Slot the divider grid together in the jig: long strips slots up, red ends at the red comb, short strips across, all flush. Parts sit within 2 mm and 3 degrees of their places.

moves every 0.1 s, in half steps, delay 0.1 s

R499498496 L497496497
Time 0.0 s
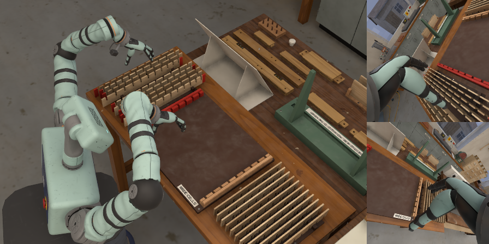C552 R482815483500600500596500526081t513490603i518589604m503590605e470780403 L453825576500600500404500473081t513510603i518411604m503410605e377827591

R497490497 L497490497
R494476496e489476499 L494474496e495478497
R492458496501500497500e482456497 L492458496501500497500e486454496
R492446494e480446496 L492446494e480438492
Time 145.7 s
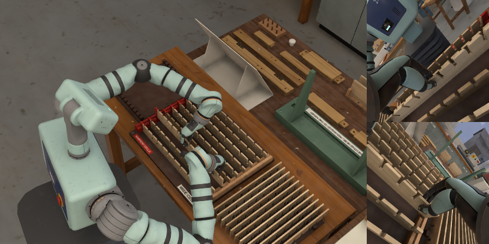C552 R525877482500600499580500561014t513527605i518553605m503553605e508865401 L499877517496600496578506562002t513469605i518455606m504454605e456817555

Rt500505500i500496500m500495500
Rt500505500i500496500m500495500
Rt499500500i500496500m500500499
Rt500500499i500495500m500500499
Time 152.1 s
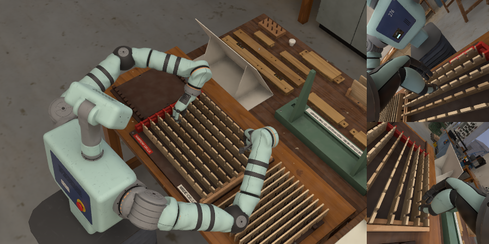C552 R556867507499600500479500598012t512527605i517551605m503551605e538853423 L492859535498600496560504580020t513477605i518444605m504445605e438806561

B509490536
B504494520
hold
L492496496502500499500
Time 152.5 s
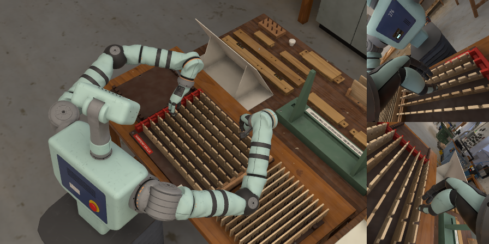C552 R555867522499600500468500595012t512527605i517551605m503551605e546853436 L488859543499600496550504586020t513477605i518444605m504445605e431806562

hold
hold
hold
hold
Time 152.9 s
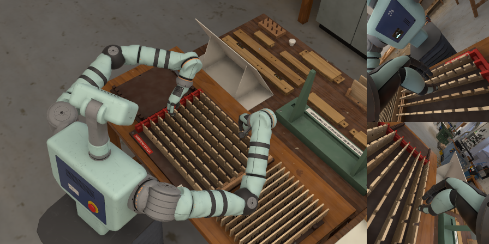C552 R554866522500600500468500595012t512527605i517551605m503551605e546853437 L487859542499600497550503586020t513477605i518444605m504445605e431806562

hold
hold
hold
L499498496497500499500
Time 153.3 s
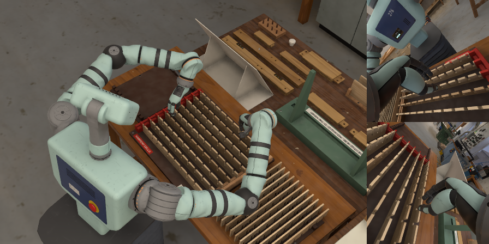C552 R554867522499600500468500595012t512527605i517551605m503551605e546853437 L488859542499600497550503586020t513477605i518444605m504445605e431806562

L503500491494500494500
L509502482487502487500e501510502
L514502472479502482500e499512503
L519502462472500478500e497520505
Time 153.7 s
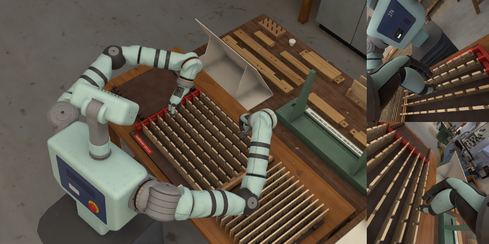C552 R554867522499600500468500595012t512527605i517551605m503551605e546853437 L489859541502600494551505586020t513477605i518444605m504445605e431807563

L527498453465498471500e492526507
L536492448459494465500e492534509
L543480446455488458500e487536511
L549468446450480456500e483540512
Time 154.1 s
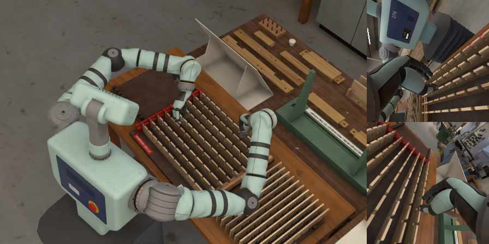C552 R554867522499600500468500595012t512527605i517551605m503551605e546853437 L497859530524592468552516584020t513477605i518444605m504445605e429812564

L556452452445470455500e478542511
L561440467441462456500e478548511
L566430489440450459500e476552510
L566428516438440466500e470556510
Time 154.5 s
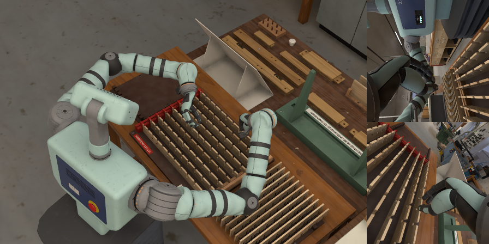C552 R554867522499600500468500595012t512527605i517551605m503551605e546853437 L508851520554566447544531584020t513477605i518444605m504445605e425820567

L563432544437432476500e467556509
L556448574440426490500e465560507
L545472597441424505500e461560504
L531502612441424519500e458560501
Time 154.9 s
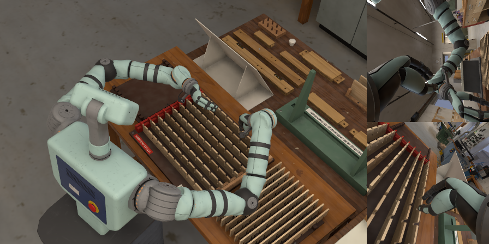C552 R554867522499600500468500595012t512527605i517551605m503551605e546853437 L526834529589528464510566575020t513477605i518444605m504445605e418831569

L512534614446430533500e458558499
L492562604450438546500e455554498
L470576582458452558500
L450578552466468564500i500501500e455538498
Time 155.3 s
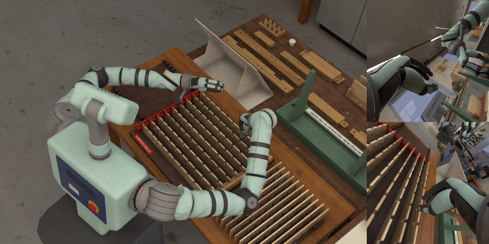C552 R554867522499600500468500595012t512527605i517551605m503551605e546853437 L531839551592538496467585541020t513477605i518444605m504444605e409842569

L433566526475484563500e455530498
L420550501484500560500e458514501
L410534481494514557500e461502504
L401520469499524553500e463498504
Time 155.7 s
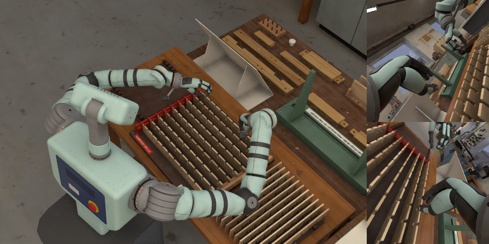C552 R554867522499600500468500595012t512527605i517551605m503551605e546853437 L516858561561579497422561513020t513477605i518445605m504444605e399848569

L398508464503532547500e467496502
L395500463507538540500e469494502
L396496465509542535500e473494502
L400492470510544530500e477494501
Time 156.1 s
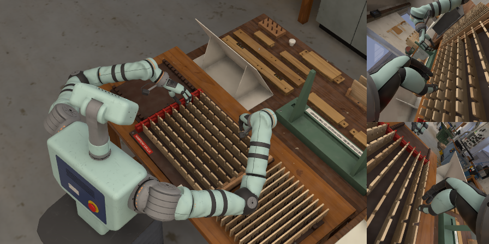C552 R554867522499600500468500595012t512527605i517551605m503551605e546853437 L496862554533594490411534529020t513477605i518445605m504444605e390847570

L405490474511544526500e480494502
L415488480511542520500e484494501
L425488485511538515500e485494501
L437488489511532513500e490492501
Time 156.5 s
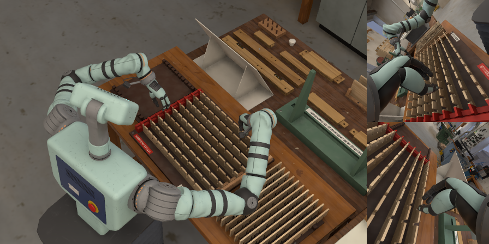C552 R554867522499600500468500595012t512527605i517551605m503551605e546853437 L471861548509599492422512562020t513477605i518445605m504444605e383847570

L449492494509528510500e492494501
L461492496508522506500e496496501
L474492498506514504500e498496501
L487496498503508503500e503498501
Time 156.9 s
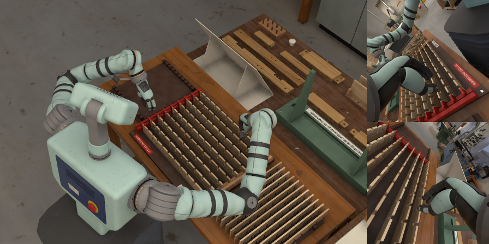C552 R554867522499600500468500595012t512527605i517551605m503551605e546853437 L459859547502600499437502577020t513477605i518445605m504444605e380846569

hold
hold
hold
R501500483500496500500 L499500498
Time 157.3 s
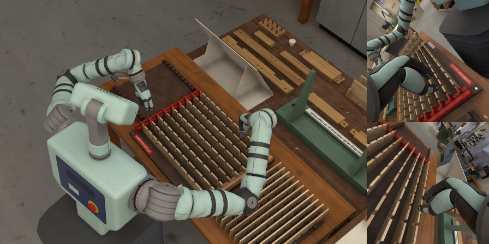C552 R554867522499600500468500595012t512527605i517551605m503551605e546853437 L457859547500600500439500580020t513477605i518445605m504444605e380846570

R503504463500492500500 L497502499
R507510437500488500500 L499502496501500502500
R511514412500482500500 L499502496
R513518399500478500500
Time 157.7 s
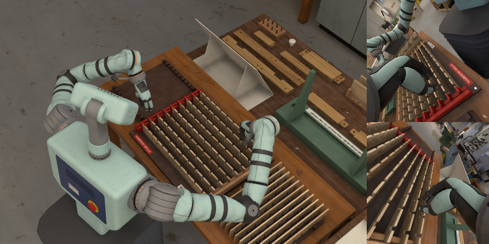C552 R555868514500600500463500593012t512527605i517551605m503551605e547854430 L457860547500600500439500580020t513477605i518445605m504444605e380846569

R514520394500478500500
R514520394498478501500e491508423
R511520399498478501500
R508526415498482501500
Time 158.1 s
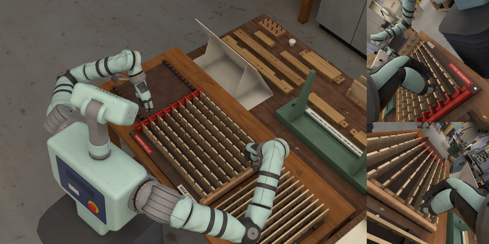C552 R559873489500600501447499585012t512527605i517551605m503551605e546857411 L457860547499600500439500580020t513477605i518445605m504444605e380846569

R506532435497486499500
R504530461498490501500
R503522482
R498510494
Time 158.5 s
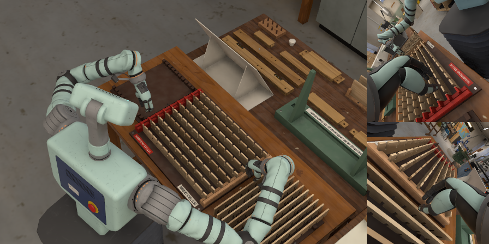C552 R560880477500600501439499580012t512527605i517551605m503551605e543858400 L457860547499600500439499580020t513477605i518445605m504444605e380846569

R497502499
R497498499
hold
R499498498
R499510498499500498500
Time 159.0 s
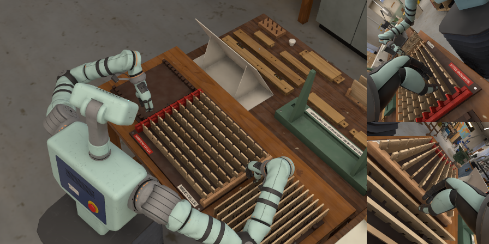C552 R560881477500600500439500580012t512527605i517551605m503551605e542859400 L457860547499600500439499580020t513477605i518445605m504444605e380846569

R501524496
R501526496
R497522499t500505500i500497500m500497500
R497514499t500507500i500495500m500495500
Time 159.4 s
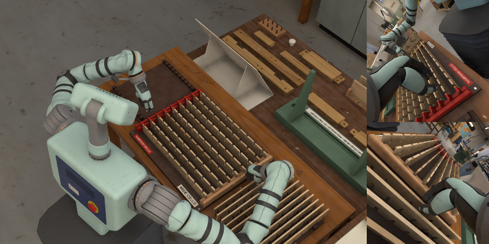C552 R561886477500600500439500579012t512527605i517551605m503551605e541861400 L457860547499600500439499580020t513477605i518445605m504444605e380846569

R497506499t500507500i500495500m500495500e494512506
R497502499t500507500i500494500m500494500
Rt500504499i500499500m500499500
Rt501508496i500497498m500499498
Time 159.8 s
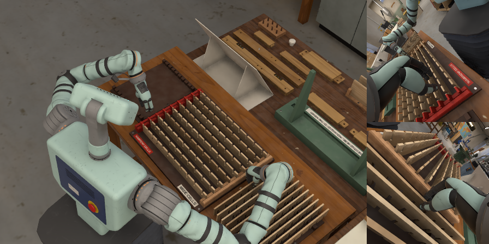C552 R560888477500600500439500580003t512531606i518547606m503546606e540864400 L457860547499600500439499580020t513477605i518445605m504444605e380846569

Rt502513495i500494497m500497498
Rt502514495i500493497m500496498
R497494499t501512496i499492497
R497486499
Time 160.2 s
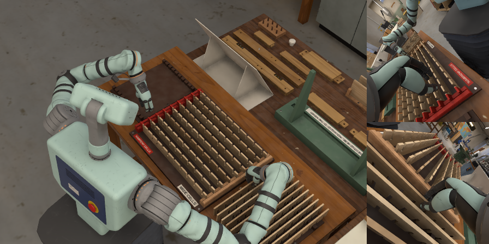C552 R560889477500600500439500580002t513533605i518547605m503547606e540864401 L458860547499600500439499580020t513477605i518445605m504444605e380846569

R497474499
R500456500
R500442500
R497436499
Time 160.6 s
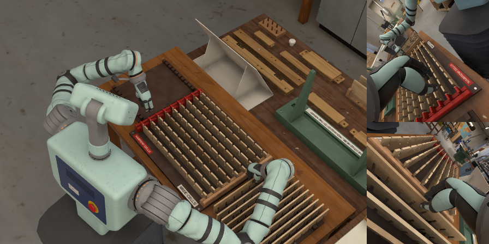C552 R561882477501600500439501580002t512533605i517547605m503547606e542860400 L457860547499600500439499580020t513477605i518445605m504444605e380846569

R497438499
R497452499
R497468499
R497482499
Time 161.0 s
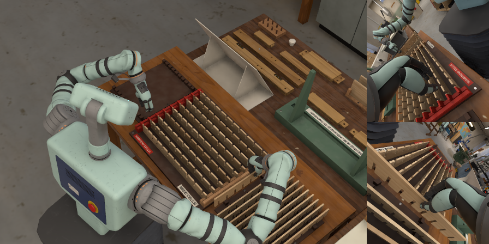C552 R560871477501600500439501580002t512533605i517547605m503547606e546852399 L457860547499600500439499580020t513477605i518445605m504444605e380846569

hold
hold
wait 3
R498498501
Re499508509
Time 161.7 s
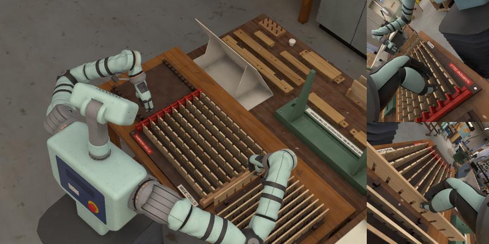C552 R560870477500600500439500580002t512533605i517547605m503547606e546851399 L457860547499600500439499580020t513477605i518445605m504444605e380846569

hold
hold
R487496513 L500498500
R473496528 L502498499
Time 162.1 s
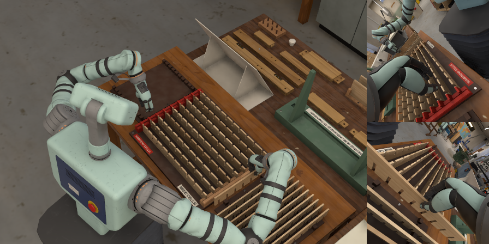C552 R560870477500600500439500580002t512533605i517547605m503547606e546852400 L458860547499600500439499580020t513477605i518445605m504444605e380846569

R459496549 L502498499499500498500
R446496566501500502500 L500498500
R438494575e502518563
R437494578e500520570
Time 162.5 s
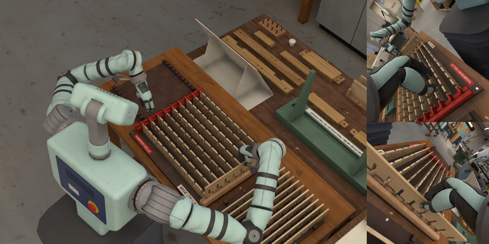C552 R551870489500600499439500579002t512533605i517547605m503547606e547853407 L458860547500600500439500580020t513477605i518445605m504444605e381846569

R435494578503500501500e497516573
R435494578503500503500e493514574
R435494578e490510577
R435496578501500502500e486510578
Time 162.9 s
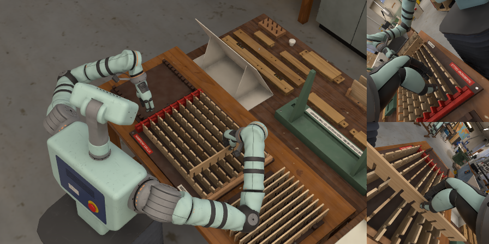C552 R537869507498600500439499579002t512533605i517547605m503547606e546857423 L458860547500600500439500580020t513477605i518445605m504444605e381846569

R437496578e482508580
R437496578503500501500
R435496578503500503500m501495497
R435496576
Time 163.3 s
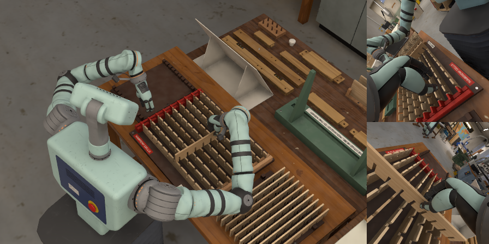C552 R524869524497600500439498579002t512533605i517547605m503547605e543858440 L458860547500600500439500580020t513477605i518445605m504444605e381847569

R437494576503500501500
R437494578503500501500e456498578
R437496578503500501500
R437496578503500501500
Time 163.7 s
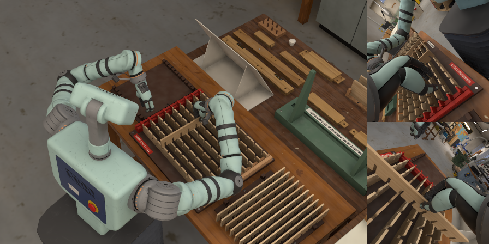C552 R510869542496600500439497579001t512533605i517547605m504547605e536856457 L458860547500600500439500580020t513477605i518445605m504444605e381846569

R437496578503500501500
R437496576503500501500
R440496573 L501502497
R446498566503500501500e452464554 L501508497
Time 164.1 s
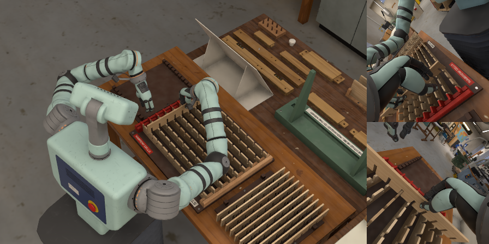C552 R496869559494600500438497579001t512533605i517547605m504547605e525852473 L458860547500600500439500580020t513477605i518445605m504444605e380846569

R459506549e464472537 L499514496
R474512530 L499518496
R487512513 L501514496
R498508501 L503510495
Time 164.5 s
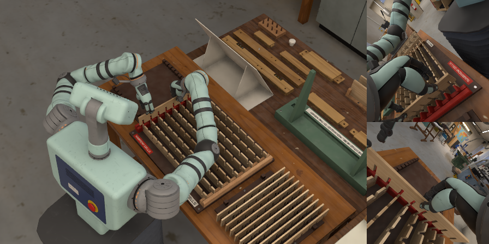C552 R488871569494600500438496579001t512533605i517547605m504547605e516846482 L458864547500600500439500580020t513477605i518445605m504444605e380849568

R501504496m500496499
hold
hold
hold
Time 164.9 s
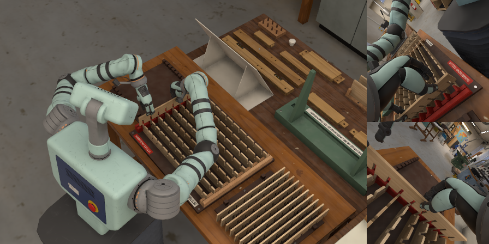C552 R488873569494600501438495579002t512533605i517547605m504547605e515847482 L458865547500600500439500580020t513477605i518445605m504444605e380850568

hold
hold
R503494495
L501496496
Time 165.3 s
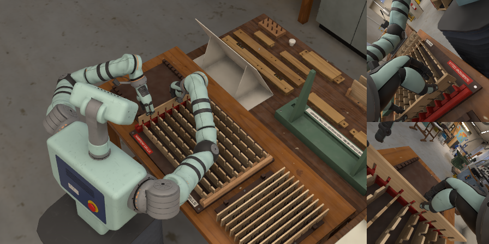C552 R488873570494600501438495579002t512533605i517547605m504547606e515847482 L458865547500600500439500580020t513477605i518445605m504444605e380850568

R503496495
hold
hold
R499496496502500499500 L501518496500502500500
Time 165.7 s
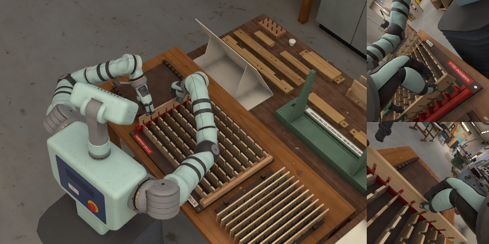C552 R488873569494600501438495579002t512533605i517547605m504547605e516847482 L458865547500600500439500580020t513477605i518445605m504444605e380850568

L501536496
R501500497501498497500 L501530497
R501504497503498497500 L501518497
R501514496 L501510497
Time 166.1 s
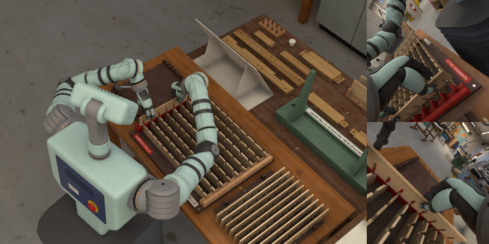C552 R488873569495600502438495578002t512533605i517547605m504547606e516848481 L458872547500600500440500580020t513477605i518445605m504444605e379854566

R501522496 L499510496
R499522496 L499520496
R499516496 L499528498t500497500i500502500m499502500e502526487
L499520498t500494500i500504500m499505500
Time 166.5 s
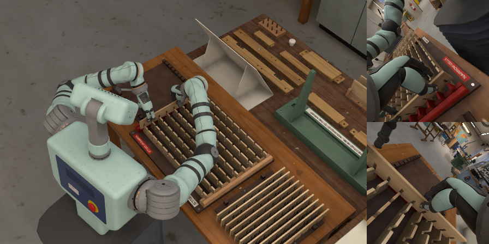C552 R488877569496600503438495578002t512533605i517547605m504547606e515850481 L458875546500600500440500580020t513477605i518445605m504444605e379856565

R501500496 L501508497i500504500
L501502496t500495500i500504500m500505500
Lt500495500i500504500m500505500
Lt500495500i500505500m500505500
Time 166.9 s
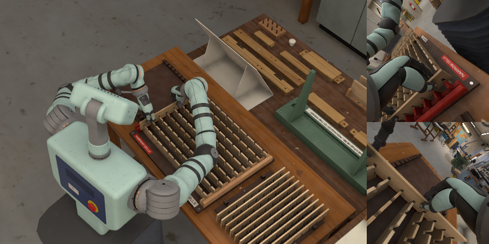C552 R488879569496600503438495578002t512533605i517547605m504547606e515851480 L458879547500600500440500580009t513471605i518449605m503449605e379859563

Lt500495500i500505500m500505500
Lt500500499i500505500m500501500
Lt500496498i500501499m501501499
Lt501491497i499503498m501502498
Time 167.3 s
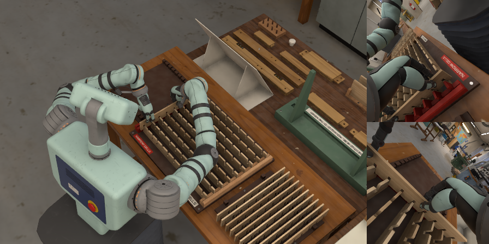C552 R488879569496600503438495578002t512533605i517547605m504547605e515851480 L458879547500600500440500580004t513470605i518454606m503453606e379859563

Lt501487496i499504498m500503498
Lt501487496i499506498m500504499
Lm500505498
Li500507497
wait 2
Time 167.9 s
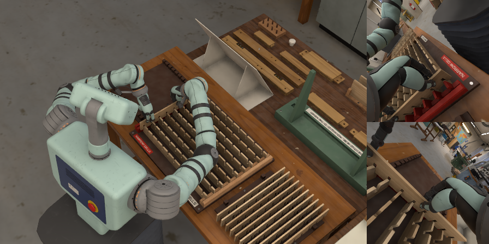C552 R488879569496600503438495578002t512533605i517547605m504547606e515851480 L458879547500600500440500580001t513467605i518453605m503453605e379859563

R499496498497500499500 L499498498
R499498498 L500498500497500499500
R499500498497502499500 L500500500
R499502498497502499500 L499502498497502499500
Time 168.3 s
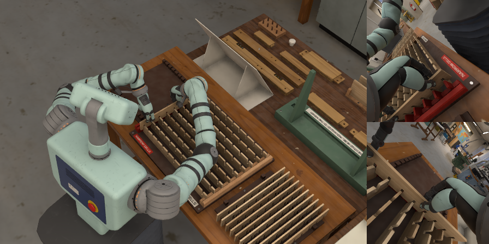C552 R488879569496600502438496578002t512533605i517547605m504547605e515850481 L458879547501600499440501580001t513467605i518454605m503453605e379860563

R499504498 L499506498
R501508496 L499510498
R501516496 L501516496
R499520496 L501520496
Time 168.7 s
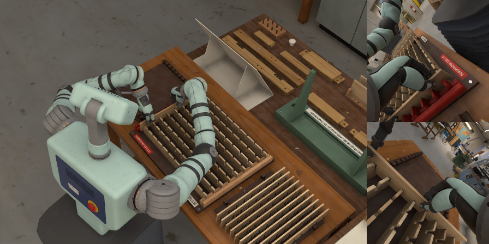C552 R489881569497600501438497579002t512533605i517547605m504547606e514851481 L458881547501600497441503581001t513467605i518453605m503453605e378861562

R499522496 L499522496
R501520497 L499522498
R501512497 L499512498
hold
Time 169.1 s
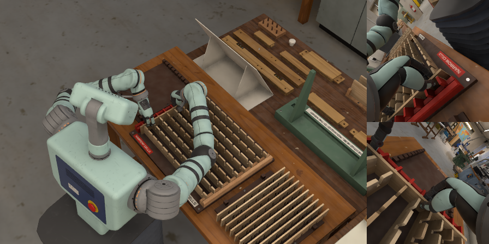C552 R488886570497600501438497579002t512533605i517547605m504547606e513853480 L458886547501600497441503581001t513467605i518453605m503453605e378864560

hold
Rt501508497i500494497m500497498 L499500496t501491497i499505498m500503498
R499500496t500503499i500498499m500499499 Lt500497499i500502499m500501499
Rt500499500i500501500m500501500 L501500497t500501500i500499500m500499500
Rt500499500i500502500m500502500 L501498497t500501500i500499500m500499500
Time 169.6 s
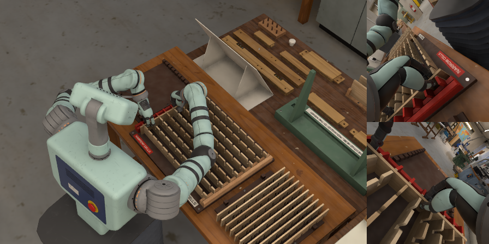C552 R488887569497600501438497579002t512532605i517547605m504547605e513853480 L458887547501600498441503581002t512468605i518453605m503453605e378864560

R501488497t500499500i500502500m500502500 L499488498t500502500i500498500m500498500
R501476496t500498500i500503500m500503500 L499476498t501500500i501500500m500499500
R503462491t500495499i500504500m500504500 L503458495t500503500i500497500m500497500e508484510
R510454484t500496499i500502500m500502500 L503442491t500507500i500492500m500493500
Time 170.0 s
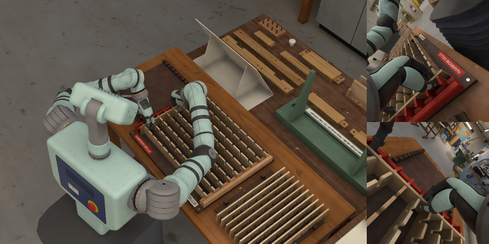C552 R488885569497600501438498579007t512530605i517550605m504550605e513853480 L458885547501600498441503581006t512470605i518451605m503451605e378863561

R524460465499500498500 L509426482502498499500i499494500
R539472445 L517418475503498501500
R552484428 L521422474i500499500
R563494416 L517434475503498501500
